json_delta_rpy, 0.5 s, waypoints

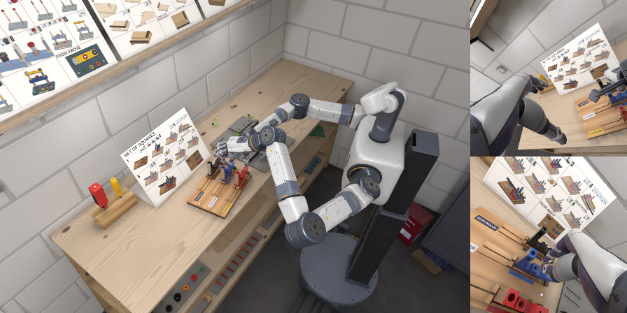R 663 97 121, 5 0 -100, 99 -10 5, 0, tips 15 38 124, 16 54 125, 6 45 63, -10 43 56, -22 42 51. L 559 279 362, 26 0 -97, -97 0 -26, 96, tips 15 12 123, 21 -106 124, 4 -106 125, -13 -107 122, -28 -104 102. Base. Camera 216 1123 1253, 26 -67 -70, -93 -36 -1

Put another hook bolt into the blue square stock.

{"right": {"position": {"x": 0.6, "y": -0.9, "z": -11.0}, "thumb": {"thumb_x": 1.1, "thumb_y": 10.4, "thumb_z": -3.3}, "index": {"index_x": 1.4, "index_y": -11.5, "index_z": -4.6}, "middle": {"middle_x": 0.0, "middle_y": 0.0, "middle_z": -0.2}, "ring": {"ring_x": -0.5, "ring_y": -0.4, "ring_z": 0.2}, "little": {"little_x": 0.5, "little_y": -0.5, "little_z": 0.3}}, "left": {"position": {"x": -0.1, "y": 0.2, "z": -0.1}, "thumb": {"thumb_x": -0.1, "thumb_y": -0.1, "thumb_z": 0.0}, "middle": {"middle_x": 0.0, "middle_y": 0.1, "middle_z": 0.0}, "little": {"little_x": 0.0, "little_y": 0.1, "little_z": 0.0}}}
